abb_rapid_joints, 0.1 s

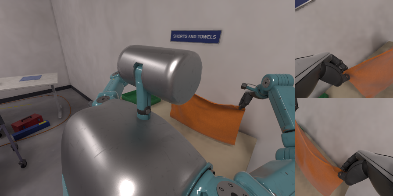R joints 94 22 -49 72 65 -82 24, 655 -104 1112, 0 22 -97, 93 35 8, 0, tips 18 43 122, 19 59 125, 3 56 124. L joints 108 54 -74 81 82 -72 31, 636 319 1123, 8 -21 -97, -100 0 -8, 0, tips 16 -42 123, 25 -54 125, 5 -51 124. Torso joints 254. Base. Camera -110 -242 1438, 60 68 -42, 76 -65 2
T_ROB_R: MoveAbsJ [93.8,22.2,-48.6,72.5,64.7,-81.7,23.9], vmax, fine, tool0;
T_ROB_R: g_MoveTo 0.0;
T_ROB_R: Set_thumb [18.1,42.5,121.7];
T_ROB_R: Set_index [18.9,58.9,125.0];
T_ROB_R: Set_middle [3.4,55.9,124.1];
T_ROB_L: MoveAbsJ [108.4,53.8,-73.6,80.5,81.7,-71.8,30.8], vmax, fine, tool0;
T_ROB_L: g_MoveTo 0.0;
T_ROB_L: Set_thumb [16.3,-41.7,123.2];
T_ROB_L: Set_index [24.7,-53.6,125.0];
T_ROB_L: Set_middle [4.7,-51.5,124.2];
Set_torso [253.8];
Set_base [0.0,0.0,0.0];

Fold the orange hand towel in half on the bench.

T_ROB_R: MoveAbsJ [94.6,20.3,-48.6,67.5,64.2,-79.5,21.0], vmax, fine, tool0;
T_ROB_R: Set_thumb [18.4,62.8,111.9];
T_ROB_R: Set_index [19.6,39.9,116.9];
T_ROB_R: Set_middle [4.2,48.6,120.4];
T_ROB_L: MoveAbsJ [107.9,51.9,-73.3,77.1,81.1,-70.3,28.9], vmax, fine, tool0;
T_ROB_L: Set_thumb [18.5,-66.8,111.0];
T_ROB_L: Set_index [19.3,-35.7,116.1];
T_ROB_L: Set_middle [4.6,-44.2,119.9];
Set_base [0.0,0.2,0.0];
